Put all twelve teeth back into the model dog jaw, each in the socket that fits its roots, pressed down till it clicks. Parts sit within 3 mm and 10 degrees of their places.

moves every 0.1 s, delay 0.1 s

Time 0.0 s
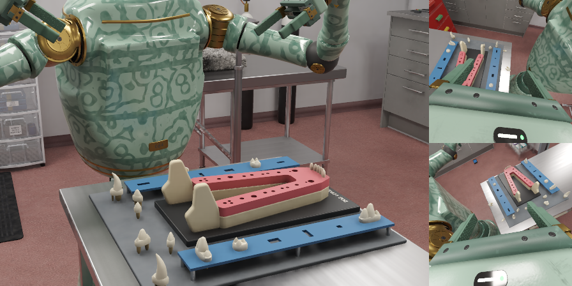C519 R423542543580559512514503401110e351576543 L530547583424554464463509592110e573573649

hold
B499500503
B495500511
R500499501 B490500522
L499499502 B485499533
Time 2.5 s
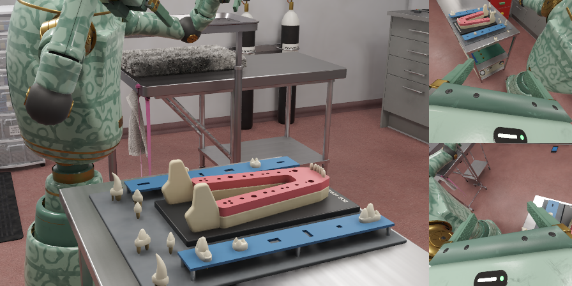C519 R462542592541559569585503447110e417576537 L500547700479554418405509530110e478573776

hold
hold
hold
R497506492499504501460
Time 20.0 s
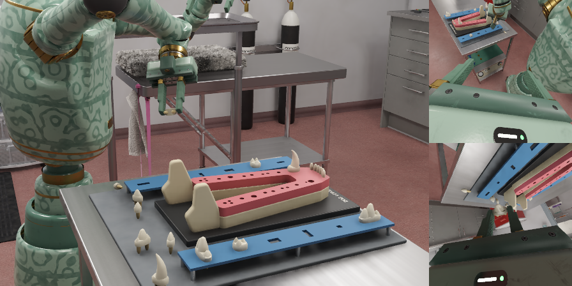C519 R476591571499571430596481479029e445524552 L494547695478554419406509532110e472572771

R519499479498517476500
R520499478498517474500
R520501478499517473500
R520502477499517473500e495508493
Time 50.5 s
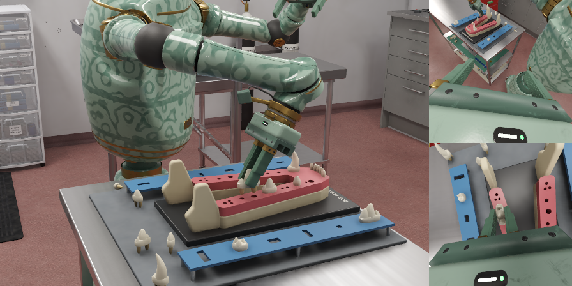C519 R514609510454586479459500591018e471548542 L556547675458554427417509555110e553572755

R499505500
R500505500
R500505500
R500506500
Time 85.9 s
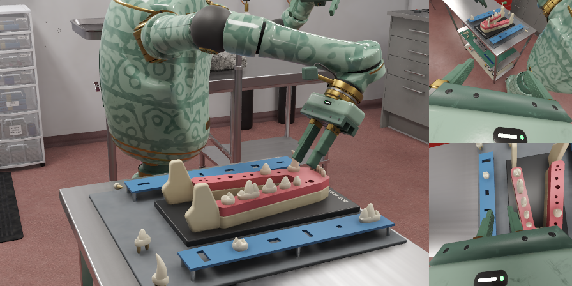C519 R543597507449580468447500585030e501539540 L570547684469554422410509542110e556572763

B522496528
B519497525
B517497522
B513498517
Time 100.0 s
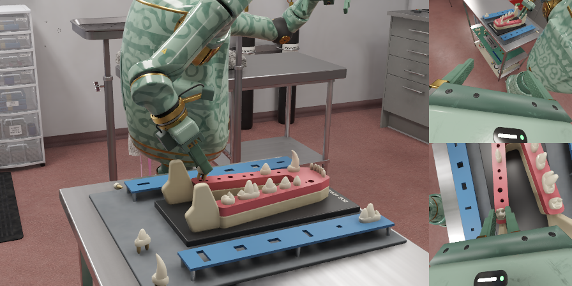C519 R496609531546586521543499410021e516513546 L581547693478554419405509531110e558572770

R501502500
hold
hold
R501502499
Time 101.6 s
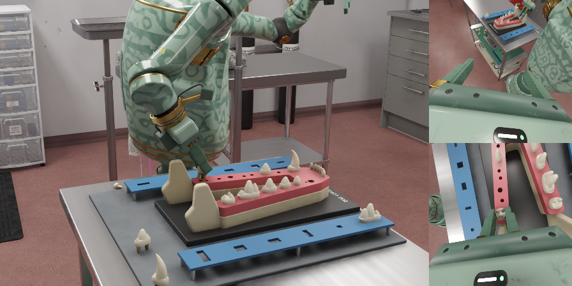C519 R496609531547586520542499409021e516513546 L581547693478554419405509531110e558572770

R501502503
R502502502
hold
R503502500501500500500
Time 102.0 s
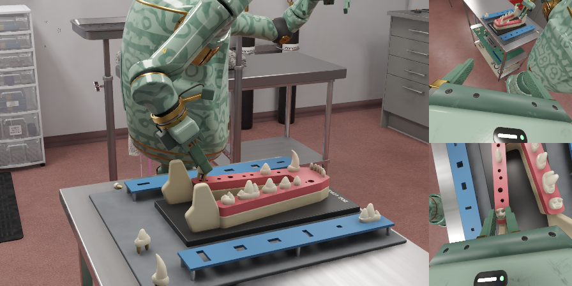C519 R496609531546586520542499409021e517513546 L581547693478554419405509531110e558572770

hold
R504502499
R503502498
R502502497
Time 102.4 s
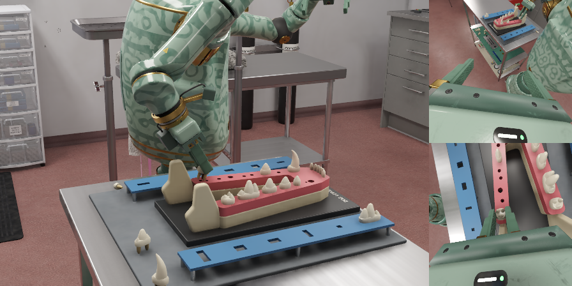C519 R497609531545587521542500409021e517513546 L581547693478554419405509531110e558572770

R501503496
R500502496
R499502496
R498502497
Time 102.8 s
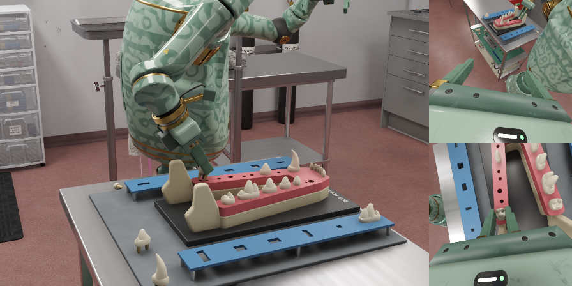C519 R497609531546586522543500410021e517513546 L581547694478554419405509531110e558572770

R496503497
R496502498
R495502498
R495502499
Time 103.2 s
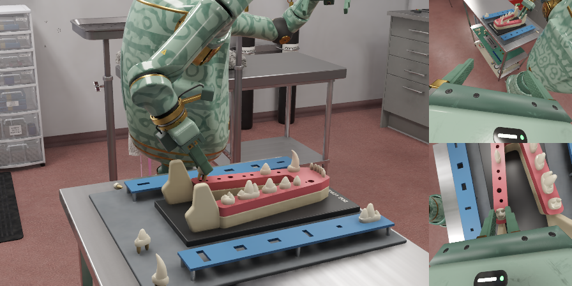C519 R496609530547586522543500410021e516513545 L581547694478554419405509531110e558572770

R496502501
R497502502
R497502504
R498502505
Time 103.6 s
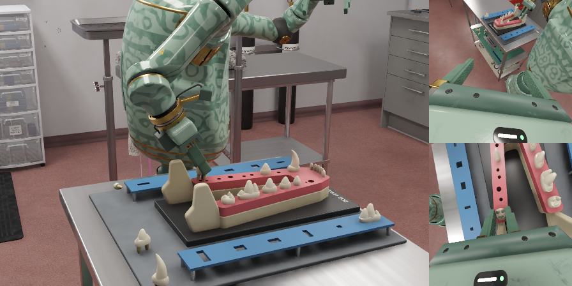C519 R496609530547586521542499409021e515513545 L581547693478554419405509531110e558572770

R499502505
R500502505
R501502505
R503502504
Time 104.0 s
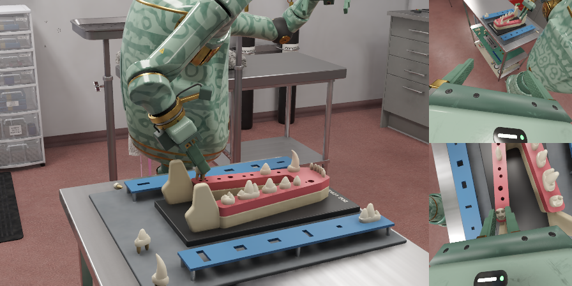C519 R495609531546586520542499409021e516513546 L581547693478554419405509531110e558572770

R504502503
R505502502
R505502501
R505502500
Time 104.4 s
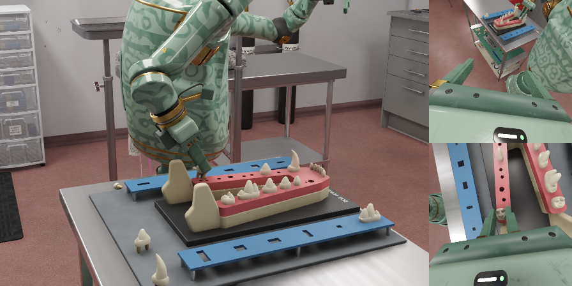C519 R496609532545587521542499409021e517513546 L581547693478554419405509531110e558572770

R505503500
R504502498
R504502497
R503502496
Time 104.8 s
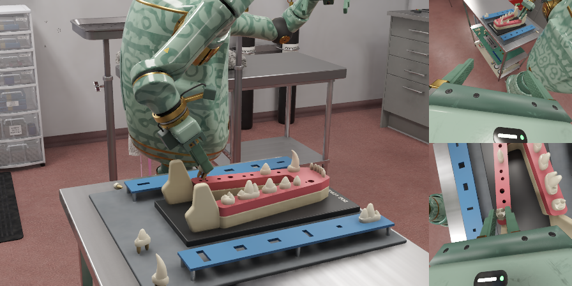C519 R497609532545587522543500410021e517513547 L581547694478554419405509531110e558572770

R503502495
R501503496
R501502496
R500502496
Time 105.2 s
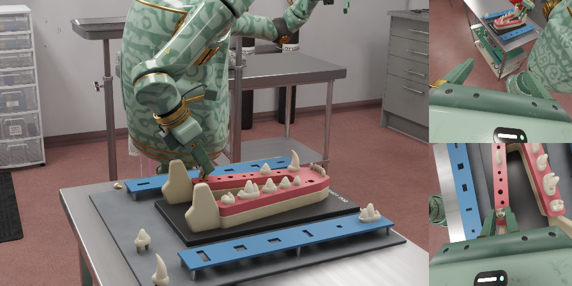C519 R497609531546586522543500409021e517513546 L581547694478554419405509531110e558572770

R500502496
R499503496
R498502497
R498502497
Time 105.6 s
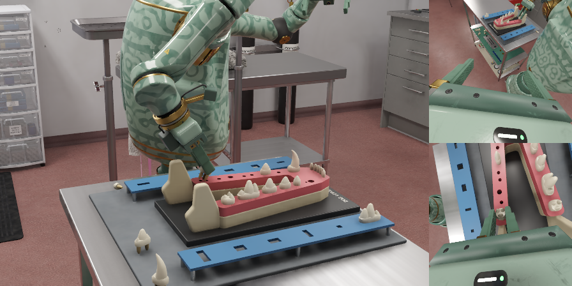C519 R497609531546586522543500410021e517513546 L581547694478554419405509531110e558572770

R498502496
R497502496
R497502497
R497502498
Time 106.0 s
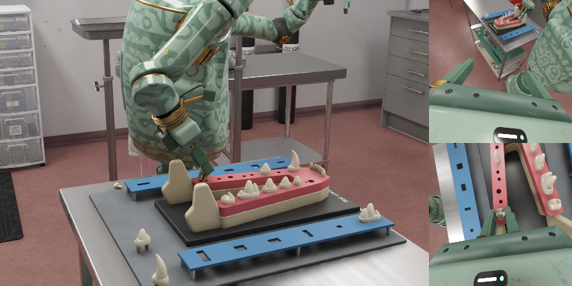C519 R497609530546586522542500409021e516513546 L581547694478554419405509531110e558572770

R496502498
hold
R496502498
R496502499
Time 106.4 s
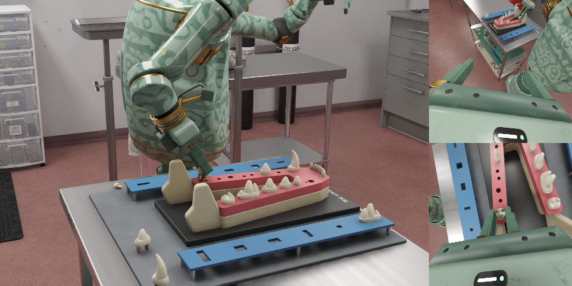C519 R496609530547586522542500409021e516513545 L581547693478554419405509531110e558572770

hold
R497502500
R496502501
R496502502
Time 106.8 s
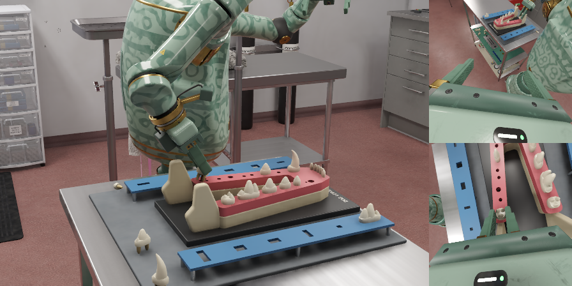C519 R496609530547586521542499409021e515513545 L581547693478554419405509531110e558572770

hold
R497502503
R497502503
R497502504
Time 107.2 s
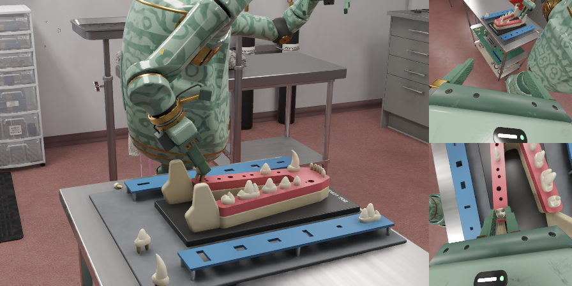C519 R495609530547586520542498409021e515513545 L581547693478554419405509531110e558572770

R498502505
R497502506
R497502507
R499502505
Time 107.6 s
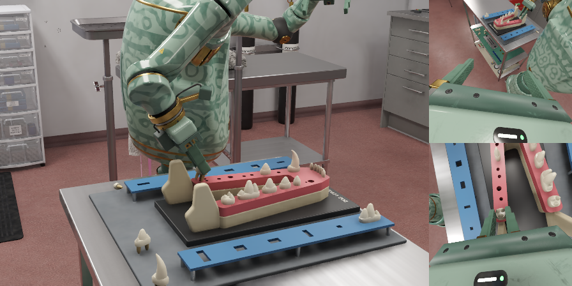C519 R495609530547586520542498409021e515513545 L581547693478554419405509531110e558572770

R500502502
R501502500501501500500
R501502499
hold
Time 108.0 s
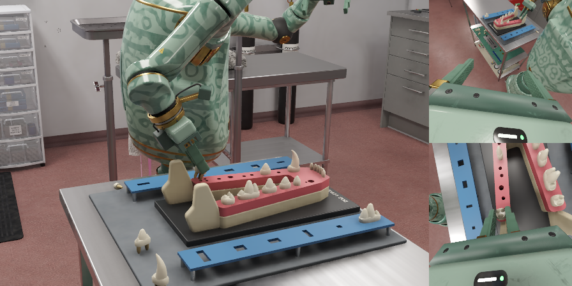C519 R495609531546586521542499409021e516513545 L581547693478554419405509531110e558572770

R501502499500500500500
R501502500
R501502502
R502502502
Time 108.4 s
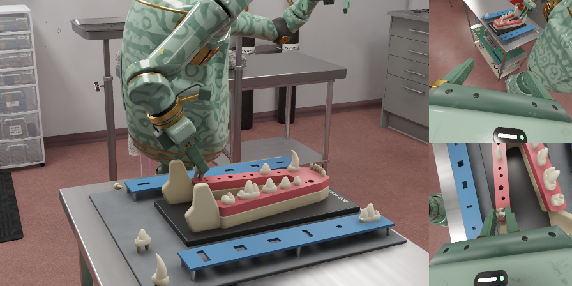C519 R495609531546586521541500409021e516513545 L581547693478554419405509531110e558572770

hold
R503502503
R503502504
R503502504
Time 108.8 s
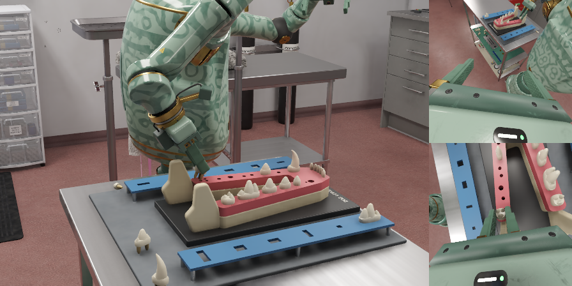C519 R495609531546587520541499409021e516513546 L581547693478554419405509531110e558572770

R503502503
R502502503
hold
R502503502
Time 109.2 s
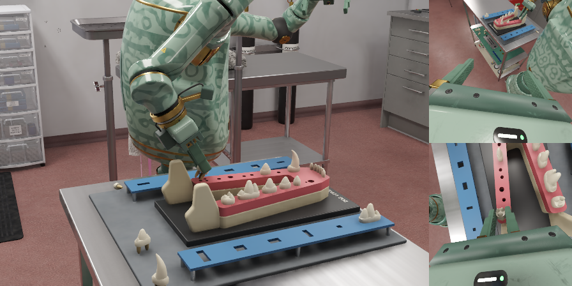C519 R496609532546587520541499409021e517513546 L581547693478554419405509531110e558572770

R502502502
R502502502
R501502501
R501502500
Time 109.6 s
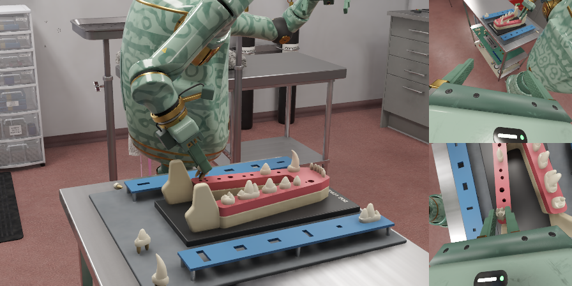C519 R496609532546587520541499409021e517513546 L581547693478554419405509531110e558572770

hold
hold
R500502500
R501502499
R502503499
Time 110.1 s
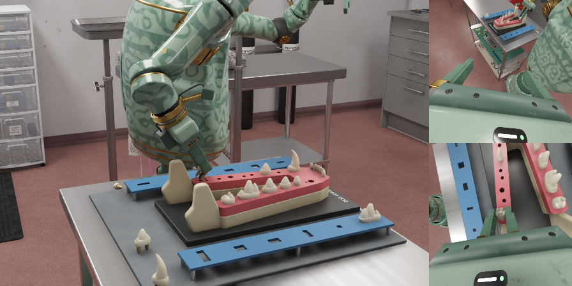C519 R496609532546586521541500409021e517513546 L581547693478554419405509531110e558572770

R502502498
R503502497
R503502496
hold
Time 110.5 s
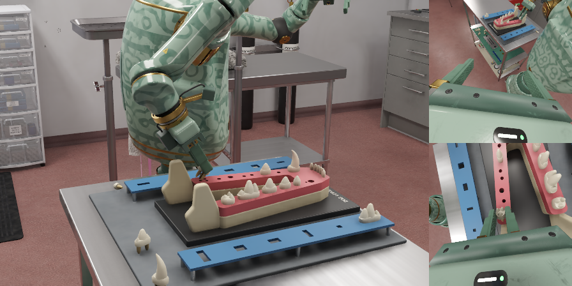C519 R497609532546586521541501409021e517513546 L581547693478554419405509531110e558572770

R500502499
hold
hold
R500503500
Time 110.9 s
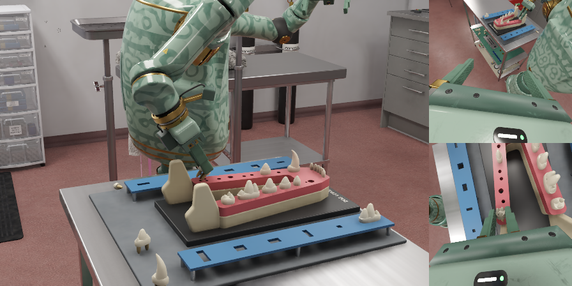C519 R497609532546586521541500409021e517513546 L581547693478554419405509531110e558572770

R500502500
R500502498
R500502497
R500502496
hold
R500502495
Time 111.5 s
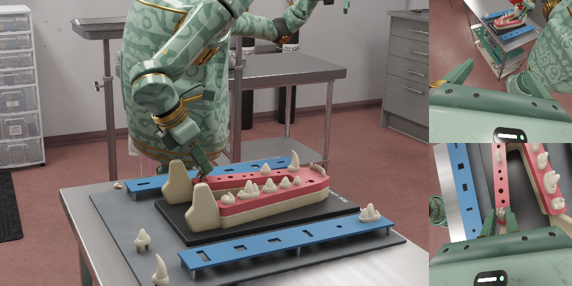C519 R497609531546586522541501409021e517513546 L581547694478554419405509531110e558572770

R499502494
hold
hold
R499502498
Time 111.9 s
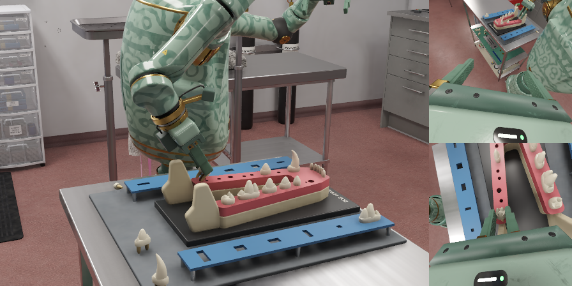C519 R497609530546586522541500409021e516514545 L581547693478554419405509531110e558572770

R499502499499499501500
hold
hold
R499502500
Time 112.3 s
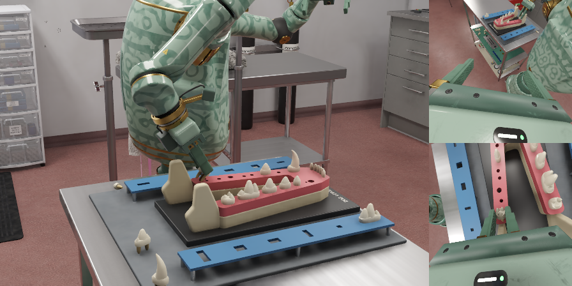C519 R497609530546586521542500409021e517513546 L581547693478554419405509531110e558572770

R499502499
R498502498500500500500
R497502498
R496502498
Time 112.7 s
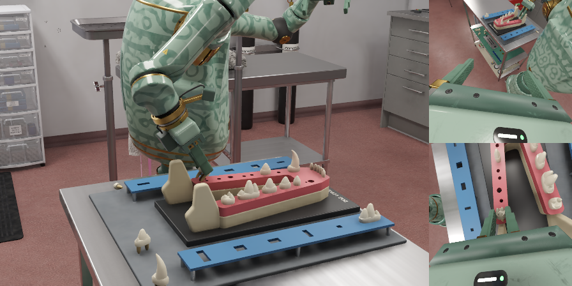C519 R497609530546586521542500409021e516514545 L581547693478554419405509531110e558572770

R495502498
hold
R496502498
R496502499
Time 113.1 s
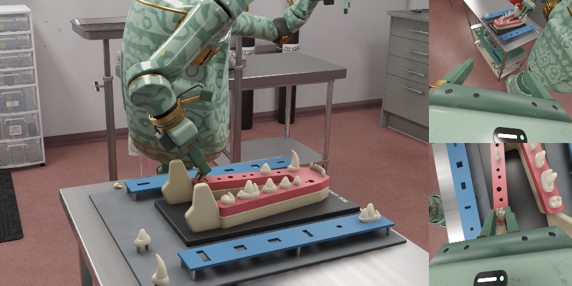C519 R496609530547586521542500409021e516514545 L581547693478554419405509531110e558572770

R495502499
R495502500
R494502501
hold
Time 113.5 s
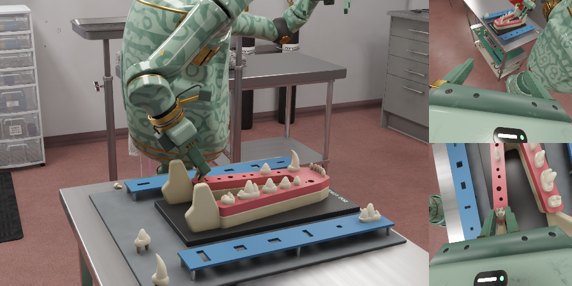C519 R495609530547586521542499409021e515514545 L581547693478554419405509531110e558572770

R494502503
R495502504
R495502505
hold
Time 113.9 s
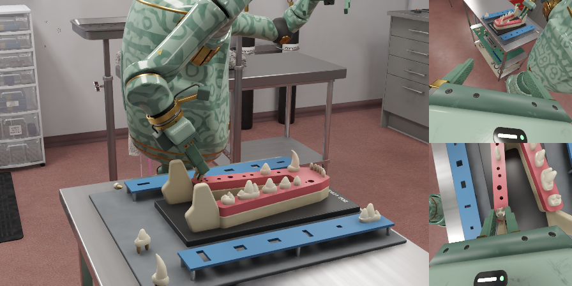C519 R495609530547586520542498409021e515513545 L581547693478554419405509531110e558572770

hold
R500502501
R500502501501501501500
hold
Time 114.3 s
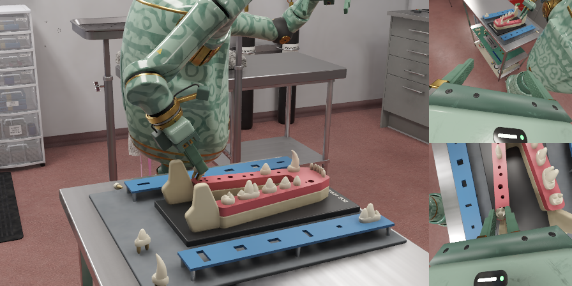C519 R494609531546586520542499409021e515513545 L581547693478554419405509531110e558572770

R500502501
hold
hold
R500491502501500499500
R499482505501501497500
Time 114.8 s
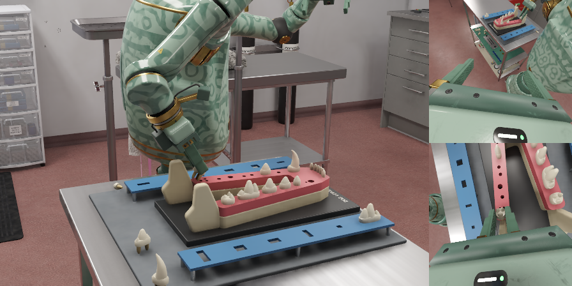C519 R494609531546586520541499409021e516514545 L581547693478554419405509531110e558572770

R496478513503503493500
R493482522505505488500
R491497528507507483500
R490512533508509480500
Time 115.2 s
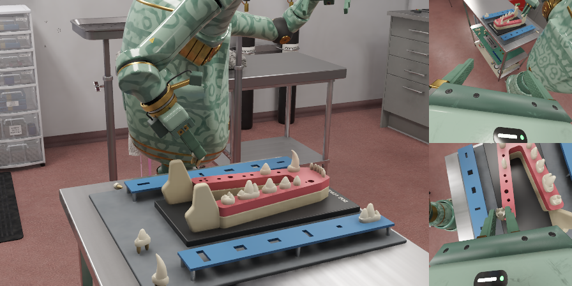C519 R493602536555581521537499407021e511509547 L581547693478554419405509531110e558572770

R489522535508509479500
R490522534507509480500
R492518528505507484500
R495512520503505489500
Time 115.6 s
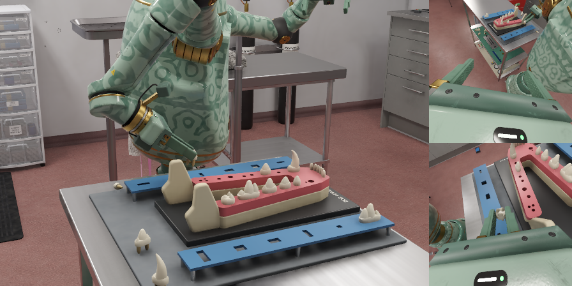C519 R488608549578559520524500403021e489519536 L581547693478554419405509531110e558572770

R497506510502502495500
R499502503
hold
hold
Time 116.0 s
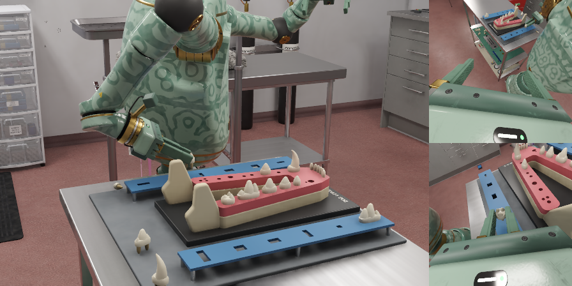C519 R486612554585550518520501402021e483528533 L581547693478554419405509531110e558572770

hold
hold
R499500500
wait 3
R499500500500500499500
R498502499501500499500
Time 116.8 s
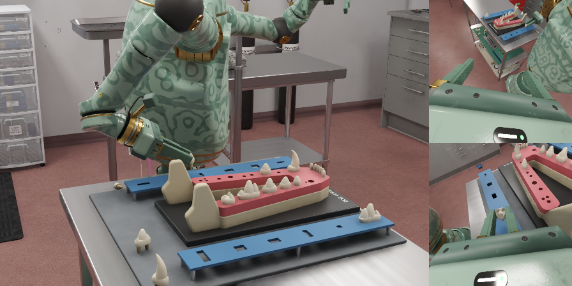C519 R486612554585550518520501402021e483528533 L581547693478554419405509531110e558572770

R497504499502500499500
R498505499
R499505500
R500506500
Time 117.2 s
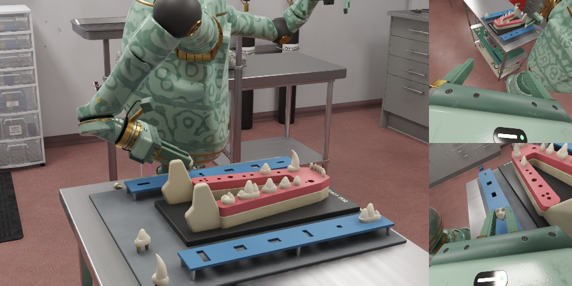C519 R485614554585549518520502402021e482530532 L581547693478554419405509531110e558572770

R500506500
R500506500
R499505500
R499506501
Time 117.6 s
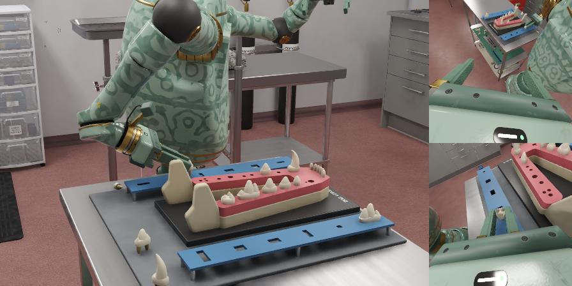C519 R485616554585549518520502402021e482533531 L581547693478554419405509531110e558572770

R500506500
R500500500
hold
hold
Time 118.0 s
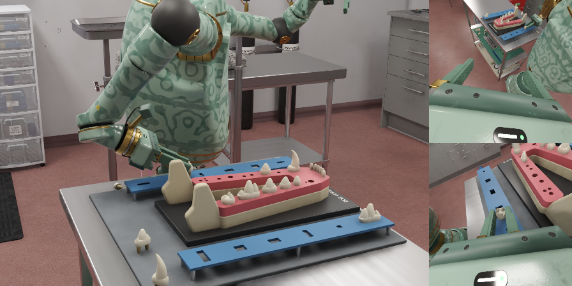C519 R485617554585549518520502402021e481534531 L581547693478554419405509531110e558572770

hold
hold
hold
R500500500500500500510
hold
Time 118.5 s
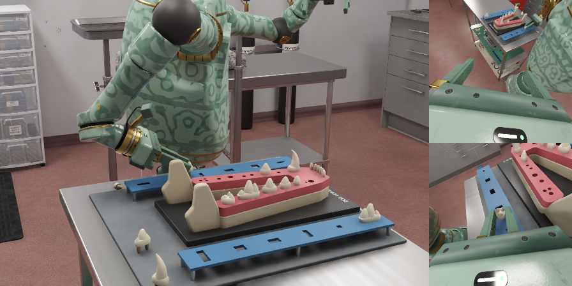C519 R485617554585549518520502402021e481534531 L581547693478554419405509531110e558572770

hold
hold
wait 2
R499492500500501501500
R499485500500501503500
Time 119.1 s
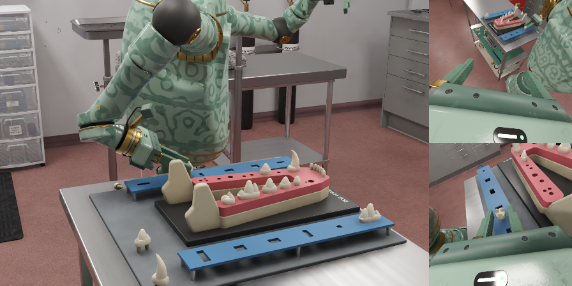C519 R485617554585549518520502402031e481534531 L581547693478554419405509531110e558572770

R499485501498500509500
R500490501497500514500
R500495500495500519500
R499498500495500523500
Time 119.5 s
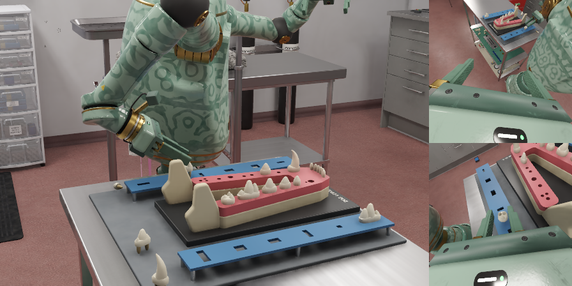C519 R485612554579559516519502402031e487524534 L581547693478554419405509531110e558572770

R499498500495500523500
R499498500496500519507
R499499500496500514500
R499500500498500510500
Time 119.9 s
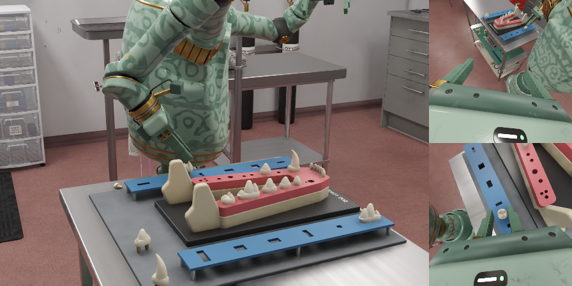C519 R485611554557581511518501402038e503515540 L581547693478554419405509531110e558572770

R499500500499500505500
hold
hold
hold
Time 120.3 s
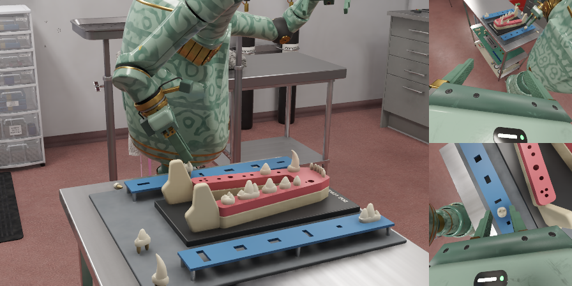C519 R485611554549587510518500402038e509514543 L581547693478554419405509531110e558572770

hold
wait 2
R502503501500502500500
R504508501500503500500e497502498
R503511501500503500500
